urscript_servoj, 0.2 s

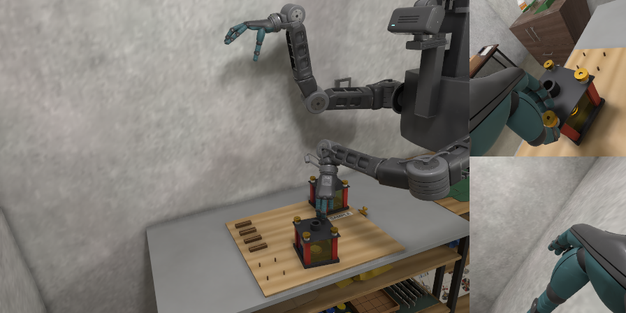R joints 88 13 -10 81 11 -94 8, 666 -287 710, 59 -6 -80, 80 -7 59, 96, tips 15 -12 123, 21 106 124, 4 106 125, -13 107 122. L joints 75 8 -90 88 47 -112 129, 516 -5 148, 0 0 -100, -60 -80 0, 33, tips 15 -23 124, 24 -71 125, 7 -71 125, -10 -40 66. Torso joints 357. Base. Camera 1069 879 830, -25 -88 -39, -94 31 -10
servoj([1.5380, 0.2351, -0.1677, 1.4108, 0.1845, -1.6422, 0.1374]) # right
rq_move(0) # right
set_thumb([0.015, -0.012, 0.123]) # right
set_index([0.021, 0.106, 0.124]) # right
set_middle([0.004, 0.106, 0.125]) # right
set_ring([-0.013, 0.107, 0.122]) # right
servoj([1.3108, 0.1404, -1.5733, 1.5440, 0.8251, -1.9586, 2.2487]) # left
rq_move(169) # left
set_thumb([0.015, -0.023, 0.124]) # left
set_index([0.024, -0.071, 0.125]) # left
set_middle([0.007, -0.071, 0.125]) # left
set_ring([-0.010, -0.040, 0.066]) # left
set_torso([0.357])
set_base([0.000, 0.000, 0.0000])

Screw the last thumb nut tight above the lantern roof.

servoj([1.5392, 0.2350, -0.1676, 1.4086, 0.1850, -1.6411, 0.1363]) # right
servoj([1.3124, 0.1369, -1.5754, 1.5402, 0.8275, -1.9620, 2.2521]) # left
